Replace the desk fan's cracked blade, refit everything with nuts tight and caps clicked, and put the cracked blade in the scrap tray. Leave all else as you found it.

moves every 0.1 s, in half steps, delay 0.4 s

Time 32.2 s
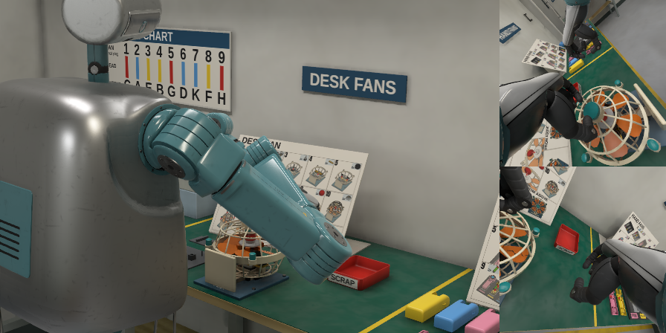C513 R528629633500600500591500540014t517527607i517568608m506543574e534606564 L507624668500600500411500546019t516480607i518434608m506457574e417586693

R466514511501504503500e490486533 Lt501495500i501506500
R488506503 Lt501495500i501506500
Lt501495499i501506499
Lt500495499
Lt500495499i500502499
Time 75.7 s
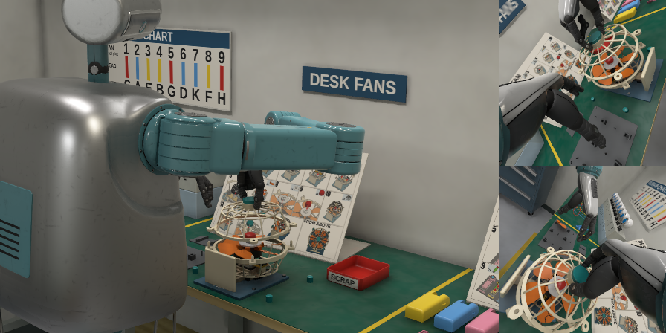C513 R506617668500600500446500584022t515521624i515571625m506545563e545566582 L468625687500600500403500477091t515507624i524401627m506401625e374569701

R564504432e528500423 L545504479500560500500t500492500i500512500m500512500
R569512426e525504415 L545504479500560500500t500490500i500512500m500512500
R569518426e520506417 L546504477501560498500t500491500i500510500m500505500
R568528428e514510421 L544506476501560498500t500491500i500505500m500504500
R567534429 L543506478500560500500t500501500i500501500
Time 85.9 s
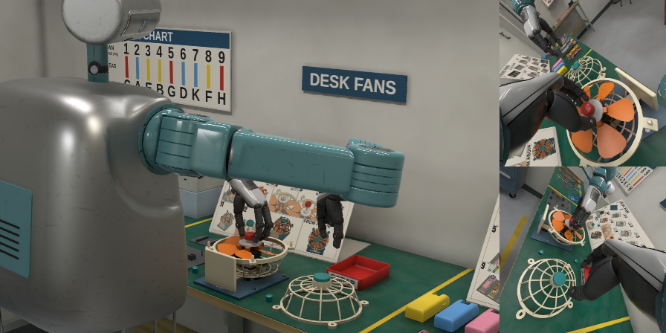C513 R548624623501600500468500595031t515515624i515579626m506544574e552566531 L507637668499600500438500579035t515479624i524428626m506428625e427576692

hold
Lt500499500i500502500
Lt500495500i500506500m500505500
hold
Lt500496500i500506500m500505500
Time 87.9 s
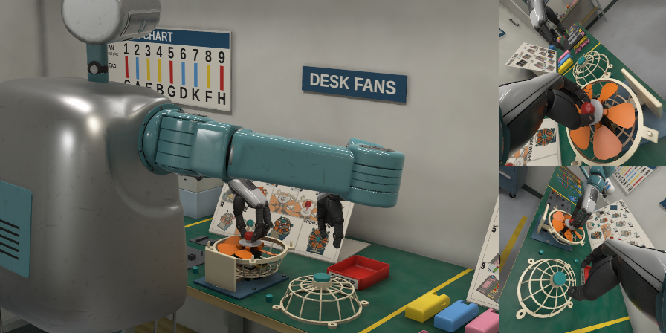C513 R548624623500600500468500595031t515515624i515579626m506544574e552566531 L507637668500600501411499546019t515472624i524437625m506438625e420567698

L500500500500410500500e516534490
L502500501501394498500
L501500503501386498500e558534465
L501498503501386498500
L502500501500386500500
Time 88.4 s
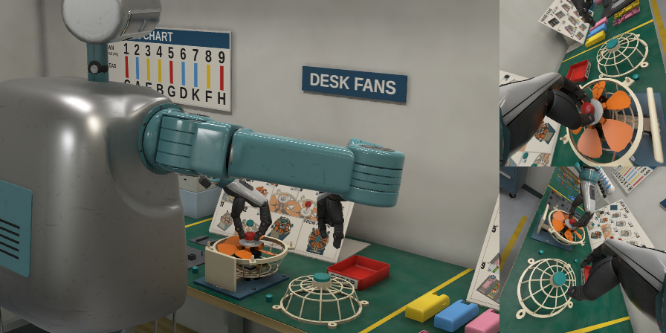C513 R548624623500600500468500595031t515515624i515579626m506544574e552566531 L506637668499600500401499487019t515472624i524437625m506438625e421568697

L502500501502386501500e576530433
L500500500502386501500
L500500500501386503500e572510427
L500500500499386502500
L499500502502386501500e561500422
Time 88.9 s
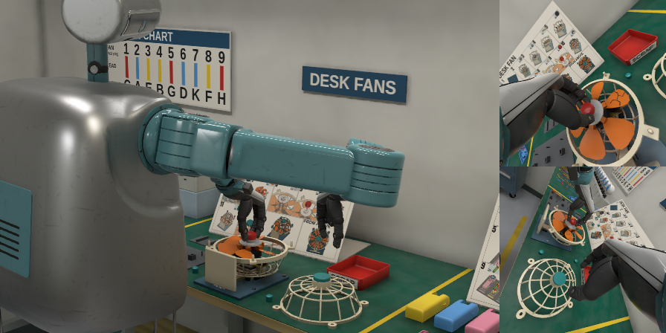C513 R548623623501600500468500595031t515515624i515579626m506544574e552566531 L507637668501600499458499409019t514472624i524438625m506438625e437577685

L498502499501386503500t505481494i498511497m500506498e556482420
L498500499499402502500e549476430
L498500499500444500500
L499500502500480500500
hold
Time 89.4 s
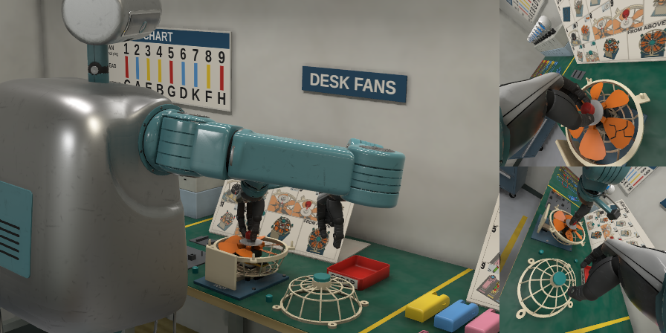C513 R548623623501600500469500595031t515515624i515579626m506544574e552566531 L507637668501600500555500417019t514472624i524438625m506439624e454578665

hold
Lt504484495i498510497m500505498
Lt501493499i499504499m500502499
Lt500501500i500499500m500499500
Lt500501500
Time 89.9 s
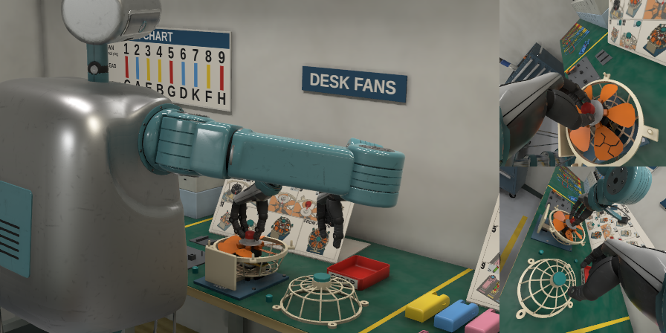C513 R548624623500600500468500595031t515515624i515579626m506544574e552566531 L506637668500600500581500441019t515472624i524437626m506438625e457576660

Lt500501500i500498500m500498500
Lt501501500i500497500m500498500
Lt501503500i500495500m500495500
Lt501506500i500492500m500492500
Li500494500
Lt501501500
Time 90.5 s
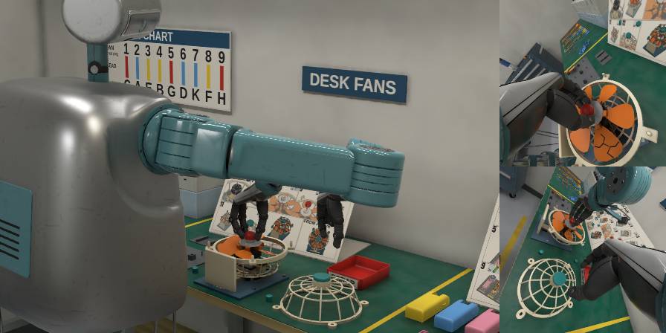C513 R548624623500600500468500595031t515515624i515579626m506544574e552566531 L506637668500600500581500441025t514475625i524435626m506436625e457576660

L500500500500504500500
L500500500500538500500
L502500501500580500500e468490560
L500502500500606500500
L500502500499612502500
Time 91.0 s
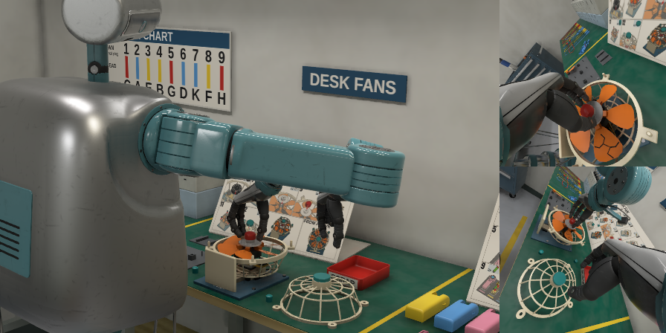C513 R548624623500600500468500595031t515515624i515579626m506544574e552566531 L506637668500600500580500440036t515479625i524428626m506428625e457576660

L500500500499612502500
L500498500498612499500m501500500
L499500497498612499500
L499500497500612500500
L501500498500612500500
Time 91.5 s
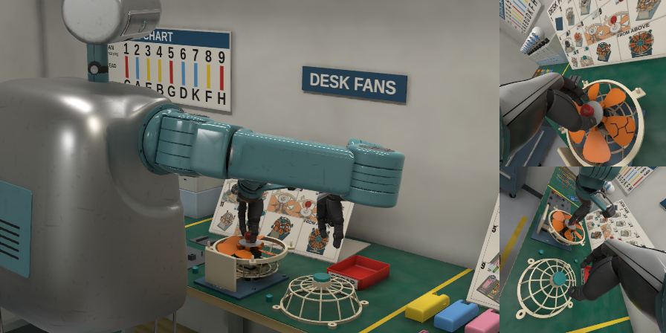C513 R548624623500600500468500595031t515515624i515579626m506544574e552567531 L507637669500600501505501400036t515479625i524428626m506428625e446572678

L503500499497612501500e427472550
L500500500497612501500
L500500500497610501500e453460527
L500500500498592499500
L504496502497568497500
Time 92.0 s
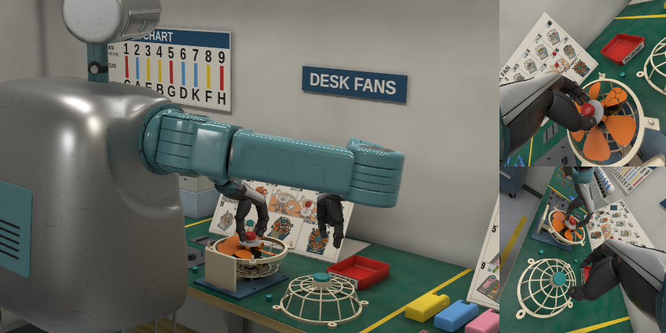C513 R548624623500600500468500595031t515515624i515579626m506544574e552567531 L507637668499600501418500443036t515479625i524428626m507428625e428566694

L504498502496554498500
L504498502498552499500
L504498502500552500500
L502500501502554501500e492548503
L501500498500556500500e488576501
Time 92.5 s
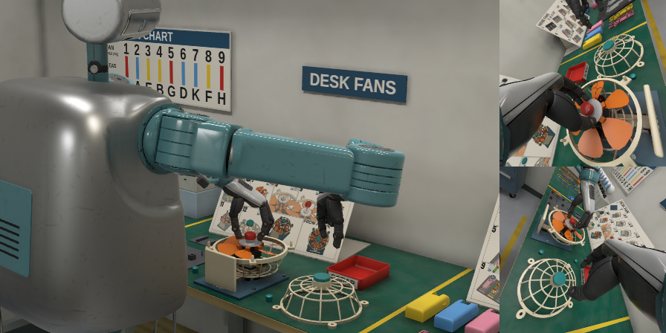C513 R548624623500600500468500595031t515515624i515579626m506544574e552566531 L506637668500600500401500516036t515479625i524428626m507428625e422557697

L498502499500556500500e496580494
L500500500500568500500e515576481
L500502500500590500500
L500502500500606500500
L500500500500610500500
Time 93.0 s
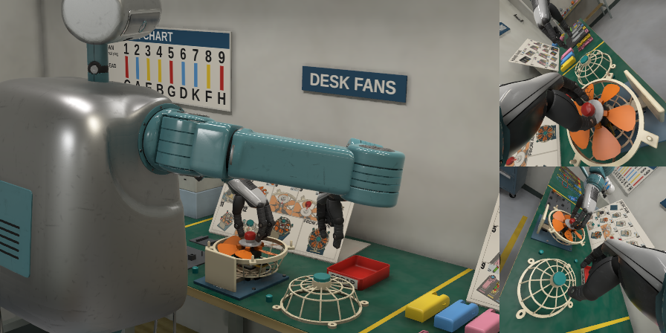C513 R548623623501600500468500595031t515515624i515579626m506544574e552566531 L507637668500600500420500560036t515479625i524428626m507428625e422568697

L499498497500592500500
L499498497500552500500
hold
hold
Lt500495500i500506500m500504500
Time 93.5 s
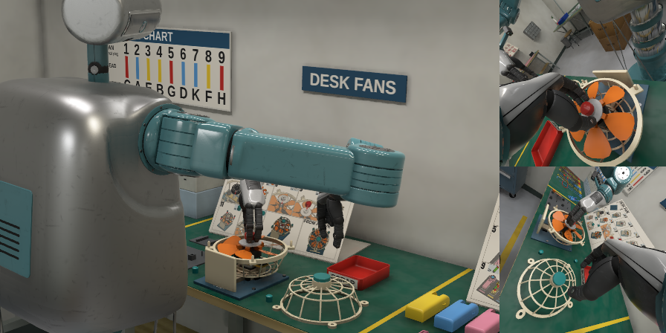C513 R548624623501600500469500595031t515515624i515579626m506544574e552567531 L507637668500600499493501600036t515479625i524428626m507428625e440576682

Lt500494500i500507500m500505500
Li500507500
Lt500495500i500507499m500505500
Lt500495500i500507500m500505500
Lt500500499i499502500m500505500
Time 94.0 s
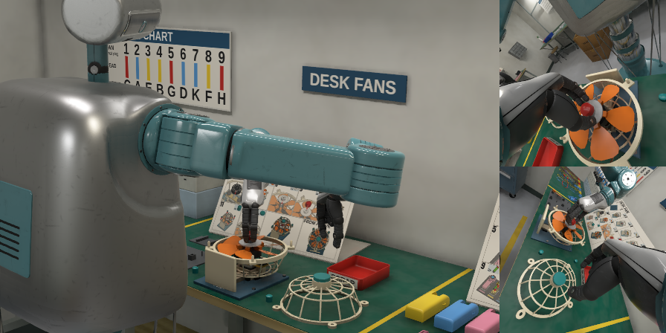C513 R548624623500600500468500595031t515515624i515579626m506544574e552567531 L506637668500600499500501600031t515477625i524431626m507430625e443576680

L500502500502486501500t500500499m500502500
L501502503502446501500t500492498i499505498m499502499
L501500503500410500500t501484496i499509497m499504498e407502570
L499498502499394497500t502479494i498512496m499507496
L499498502501394498500m500508497e415470556
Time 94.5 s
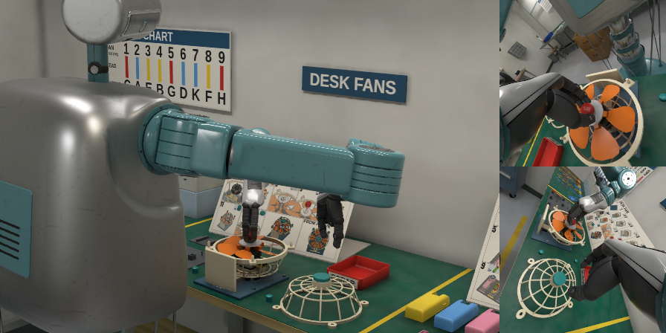C513 R548624623500600500468500595031t515515624i515579626m506544574e552567531 L507637668500600500497500600022t515474624i524436626m507436626e442576681

L500498500498410499500t503482495
L502498501498426499500e465456524
L502498501499432497500
L500500500499436497500e496450509
L500500500498436499500
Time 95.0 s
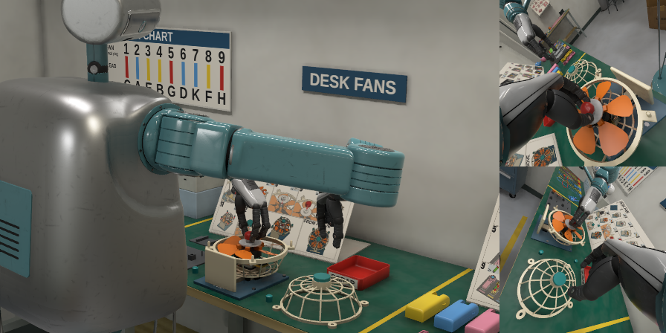C513 R548624623500600500468500595031t515515624i515579626m506544574e552566531 L507637668499600501423499564019t514471624i524437626m506437625e422572696

L500500500497436501500
L500500500500434500500
L502500501500416500500
L502500501500398500500
L502498501501388498500e552534468
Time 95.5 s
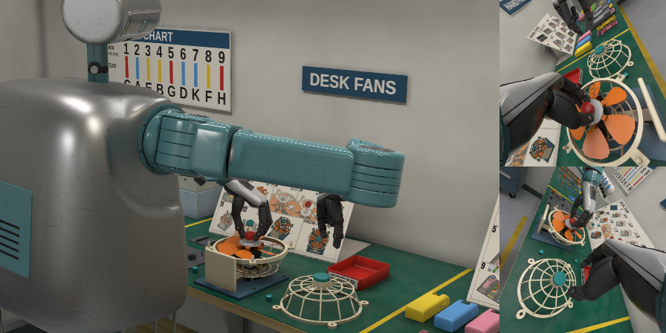C513 R548624623500600500468500595031t515515624i515579626m506544574e552567531 L506637668499600500401499517019t514471624i524437626m506437625e420563698

L504498502503386499500
L503500503502384501500e577528445
L501500503500384500500
L500500500502386501500t505481494m499506497
L498500499501386503500e570516427
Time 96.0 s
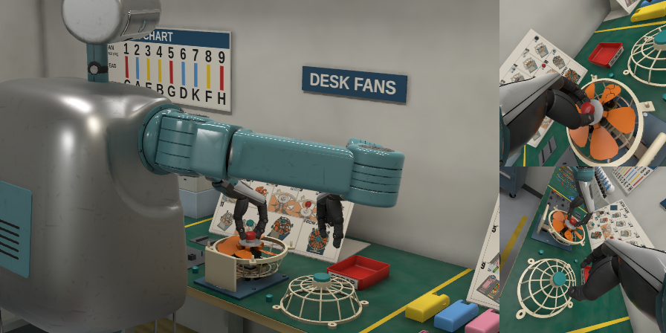C513 R548623623501600500468500595031t515515624i515579626m506544574e552566531 L507637668500600500428500431019t514471624i524437626m506438625e429573692

L498500499501386503500e569502426
L499500502502386501500
L499500502502386501500e557492423
L497500501499394502500e553476425
L499500502500432500500
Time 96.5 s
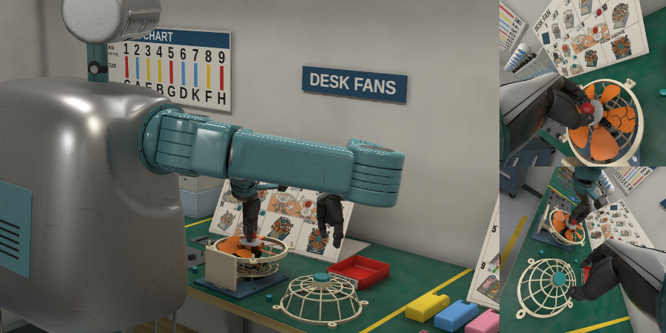C513 R548624623501600500469500595031t515515624i515579626m506544574e552566531 L507637668500600499522499402018t514471624i524437626m506438624e447578675

L499500502500474500500
hold
L499500502500500500500
hold
hold
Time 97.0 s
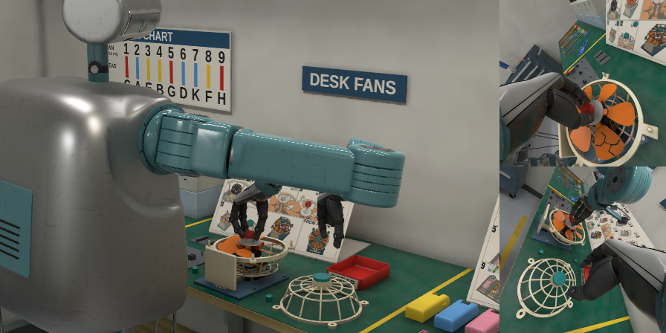C513 R548624623500600500468500595031t515515624i515579626m506544574e552566531 L506637668500600500580500441018t514471624i524437626m506438624e457576660

Lt502490498i499506498m500503499
Lt500501500i500501500m500501500
Li500499500m500499500
Lt500501500i500498500m500498500
Lt501501500i500497500m500497500
Lt501501500i500497500m500497500
Lt502505499i500492499m500494500
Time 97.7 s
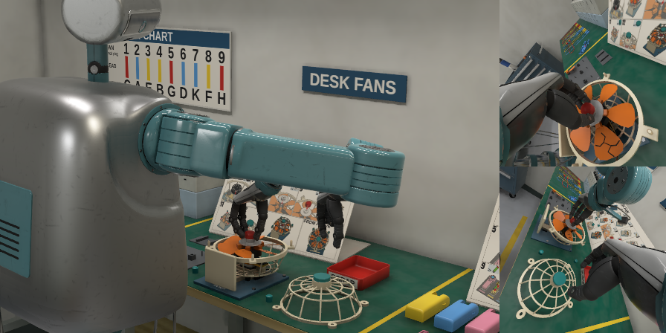C513 R548624623500600500468500595031t515515624i515579626m506544574e552566531 L506637668500600500581500441021t514473625i524437626m506438625e457576660

Lt502505499i500494499m500494500
Li500496500m501495501
Lt500501500
L500500500500524500500t500499500
L502500501500568500500t500498501e475490550
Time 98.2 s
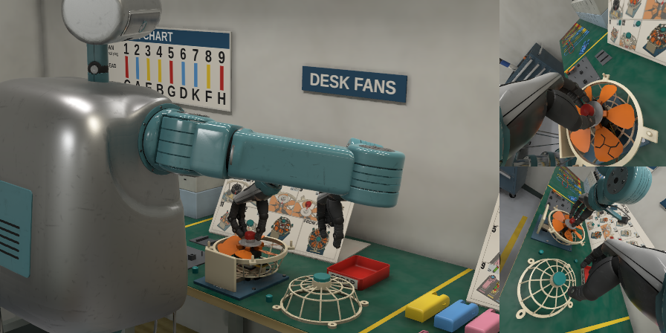C513 R548624623500600500468500595031t515515624i515579626m506544574e552566531 L506637669500600500581500441033t515478624i524429625m506431625e457576660

L502500501500600500500
L498502499500610500500
L498502499500612500500
L500500500500612500500
L501498498499612502500
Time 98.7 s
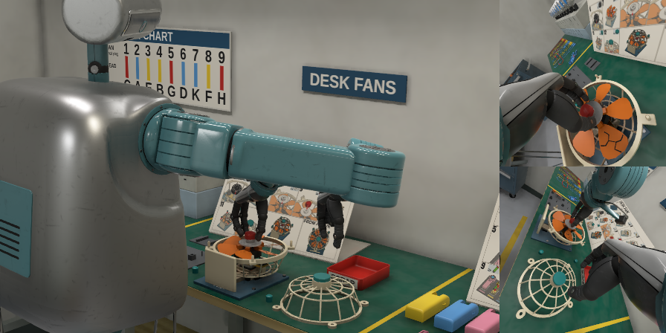C513 R548624623500600500468500595031t515515624i515579626m506544574e552566531 L507637669500600500550500413035t515478624i524428626m507428626e452575669

L501498498497612501500
L501500498498612499500
L501500498498612499500
L501500498498614499500e432468544
L500500500497614501500
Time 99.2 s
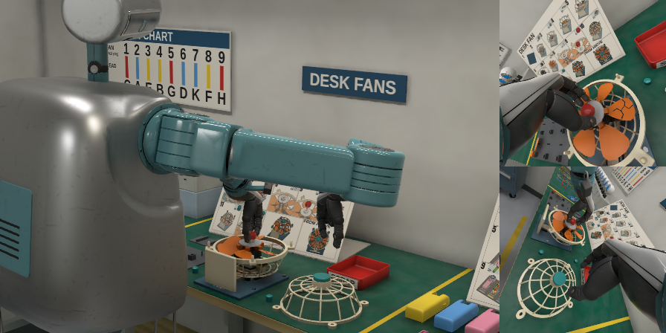C513 R548624623500600500468500595031t515515624i515579626m506544574e552566531 L507637669500600500452500412034t515478625i524428626m507428626e437569687

L502500501498600499500
L504498502498574499500e491462505
L504498502498556499500
L502498501498550499500
L501498503498550499500
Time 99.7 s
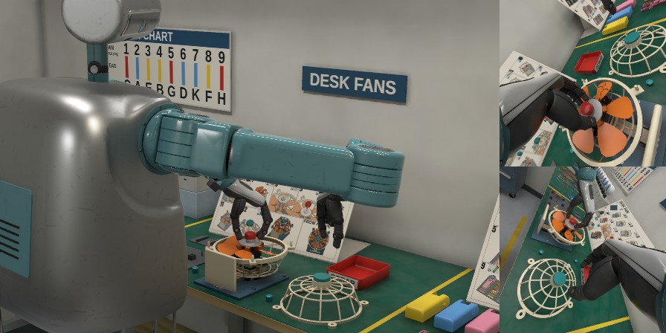C513 R548624623500600500468500595031t515515624i515579626m506544574e552566531 L506637668499600501400499492034t515478625i524428626m507428626e422561697

L504498502500552500500e492536503
L503500499500556500500e488572503
L498502499500558500500e493580497
L500500500500564500500e509578484
L500500500500582500500
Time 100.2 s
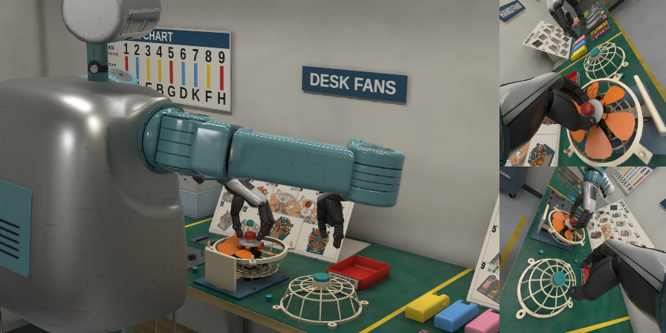C513 R548624623500600500468500595031t515515624i515579626m506544574e552566531 L507637668500600500408500539034t515478625i524428626m507428626e423558697

L498502499500602500500
L501500498501612498500
L501500498500604500500
L501500498500564500500
L500500500502524501500
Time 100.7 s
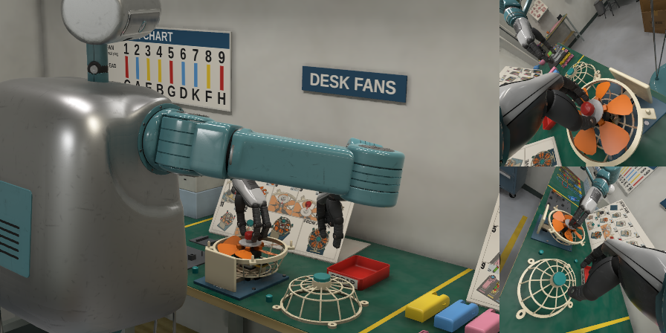C513 R548624623501600500469500595031t515515624i515579626m506544574e552566531 L506637668500600500453500588034t515478625i524428626m507428626e429575691

L498500504
Lt500496500i500504500m500504500
Lt500494500i500506500m500506500
Lt500494500i500506500
Lt500494500i500506500m500506500
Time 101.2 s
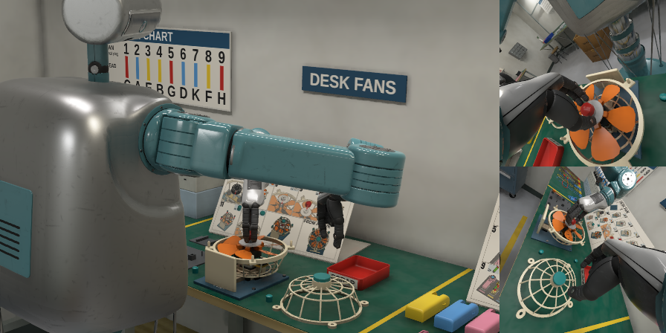C513 R548623623501600500468500595031t515515624i515579626m506544574e552566531 L506637668500600499501501600034t515478625i524428626m507428626e443576680

Lt500495500i500506500m500506500
Lt500499500i500502500m500501500
L500500500t500492497i499504498m500503498
Lt501485495i499507497m499506496
L500500500500490500500t502480493i498509497m499509496
L502500501500452500500t502482494
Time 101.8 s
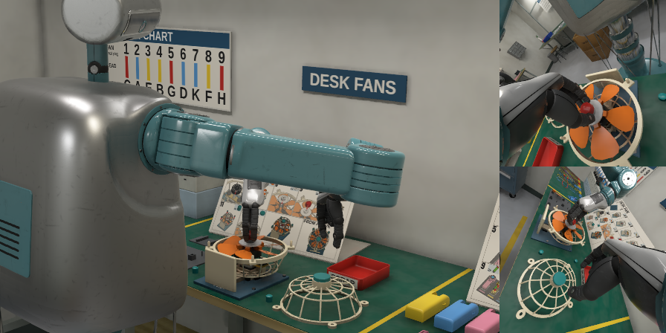C513 R548624623500600500468500595031t515515624i515579626m506544574e552566531 L506637668500600500500500600022t515472625i524435626m507436626e443576680

L500500500500412500500i498510497e409504571
L499498502500392500500
L502498501501392498500e415474558
L502498501499408497500
L500498500499424497500e464456526
L502500501498434499500
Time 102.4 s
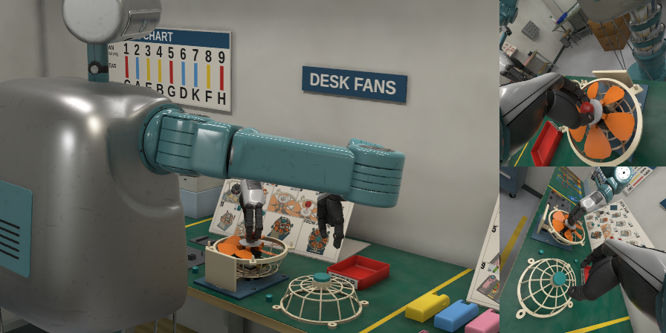C513 R548624623500600500468500595031t515515624i515579626m506544574e552566531 L506637668499600501459499591019t515470624i524435625m506437625e428576691

L502500501498436499500e497450507
L500500500498436499500
L500500500500438500500
L502500501500434500500
L502500501500418500500
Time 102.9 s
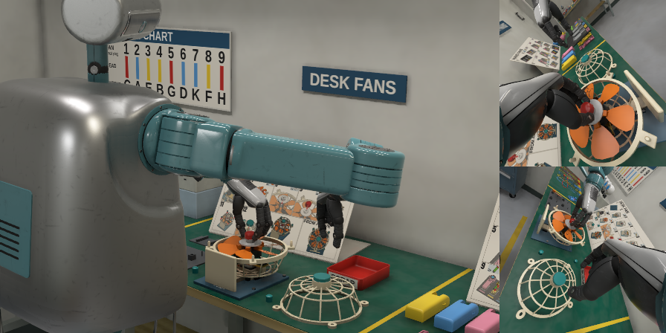C513 R548623623500600500469500595031t515515624i515579626m506544574e552566531 L507637668500600500408500540019t515470624i524436625m506437625e420565698

L501500503500398500500e531536481
L503498503500388500500
L503498503501386498500e567530458
L501500503501386498500
L499500502502386501500
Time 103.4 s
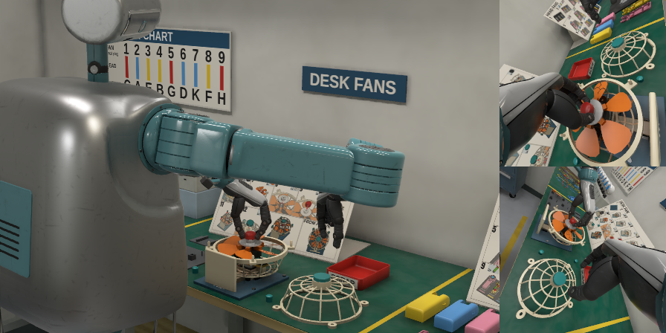C513 R548624623500600500468500595031t515515624i515579626m506544574e552566531 L506637668499600500403499476019t515470624i524436625m506437625e422569696

L500500500501386503500e575528431
L500500500501386503500t502482495m500506498e572514427
L499500502499386502500e569504426
L497500501500386500500
L497500501502386501500e557494423
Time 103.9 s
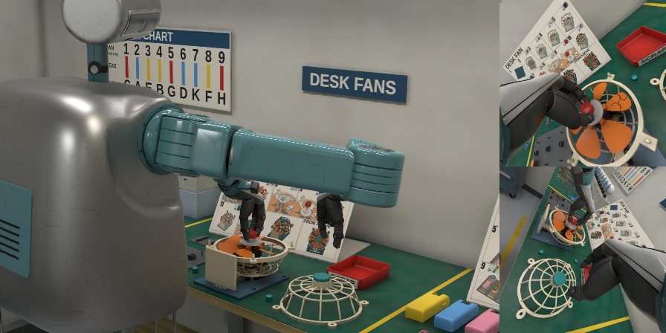C513 R548624623501600500469500595031t515515624i515579626m506544574e552566531 L507637668501600499469500405018t515471624i524436625m506438625e440578683

L498502499501392503500e554478424
L500500500502428501500
L499500502501470498500
L499500502
hold
